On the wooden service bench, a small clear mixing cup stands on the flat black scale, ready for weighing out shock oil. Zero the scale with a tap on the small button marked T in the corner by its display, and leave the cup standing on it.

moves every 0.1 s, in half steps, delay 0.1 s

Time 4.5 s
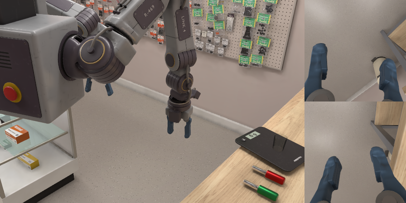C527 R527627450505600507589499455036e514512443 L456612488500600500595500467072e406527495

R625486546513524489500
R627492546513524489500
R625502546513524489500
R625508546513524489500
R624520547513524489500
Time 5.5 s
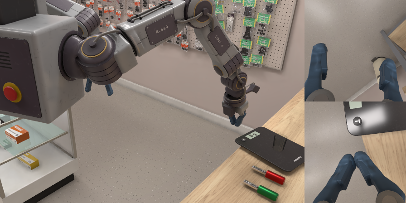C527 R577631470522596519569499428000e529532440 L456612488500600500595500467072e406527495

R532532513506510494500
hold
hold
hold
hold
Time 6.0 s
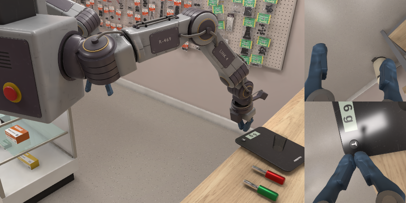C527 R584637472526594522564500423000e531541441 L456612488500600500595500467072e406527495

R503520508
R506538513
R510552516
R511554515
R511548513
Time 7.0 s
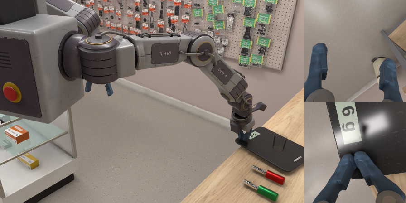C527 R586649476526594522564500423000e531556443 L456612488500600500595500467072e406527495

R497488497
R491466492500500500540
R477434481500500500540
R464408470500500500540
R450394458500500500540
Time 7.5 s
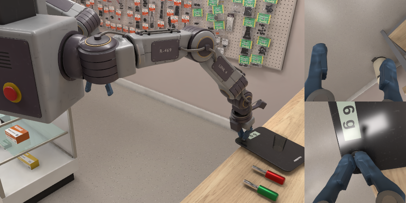C527 R585645475527594522564500423003e532550443 L456612488500600500595500467072e406527495

R442392452498500501540
R443408452499500503540
R452428459499500503540
R470458472499500503535
R485480486
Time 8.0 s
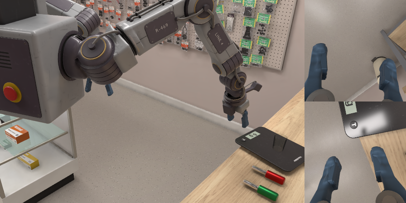C527 R575625466527594523564500423046e528525436 L456612488500600500595500467072e406527495

R494492496
hold
hold
R500500500
hold
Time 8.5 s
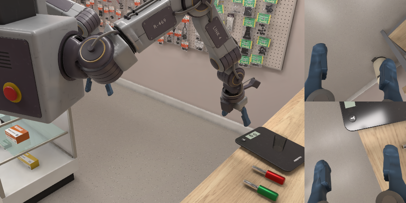C527 R573623464526594522564500423072e526522435 L456612488500600500595500467072e406527495

hold
hold
hold
hold
hold
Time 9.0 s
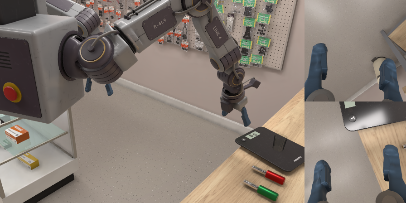C527 R573623464526594522564500423072e526522435 L456612488500600500595500467072e406527495

hold
hold
hold
hold
hold
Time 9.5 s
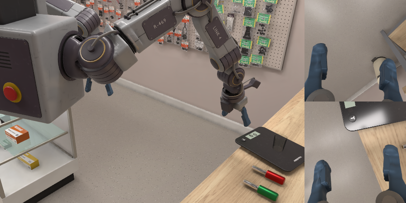C527 R573623464526594522564500423072e526522435 L456612488500600500595500467072e406527495

done
